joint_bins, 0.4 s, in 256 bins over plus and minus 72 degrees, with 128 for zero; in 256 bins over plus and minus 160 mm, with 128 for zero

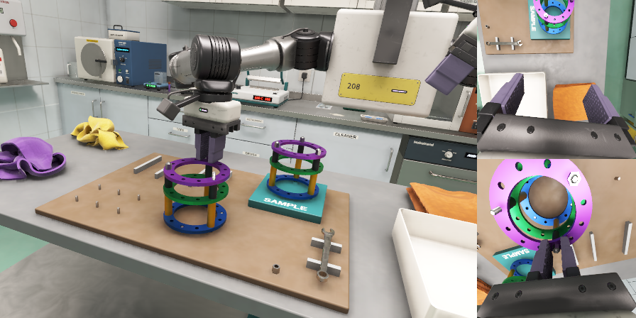R joints 70 49 -67 94 -102 99 50, 560 -308 128, 0 0 -100, -15 -99 0, 17. L joints 76 31 -52 115 -80 97 -18, 435 64 296, -7 -45 -89, -98 19 -2, 94. Torso joints 339. Camera 1055 -87 317, -89 -29 -34, -34 94 8

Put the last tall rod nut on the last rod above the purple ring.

130 128 129 128 129 130 128 71 128 128 128 128 128 128 128 255 128
